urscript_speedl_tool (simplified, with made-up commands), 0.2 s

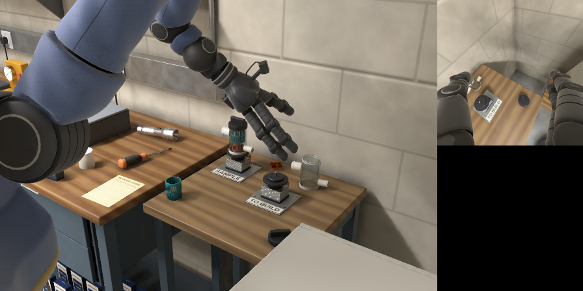R 149 437 1013, 74 67 -2, -15 14 -98, 152, tips 0 -92 177, 15 90 178, -15 90 178. Camera 726, -1 43 90, 100 2 0

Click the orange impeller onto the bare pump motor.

speedl(in_tool([0.004, -0.036, 0.016, 0.07, -0.08, 0.10]), a=5)
rq_move(0)
set_thumb([0.000, 0.015, 0.000])
set_index([0.000, -0.015, 0.000])
set_middle([0.000, -0.015, 0.000])
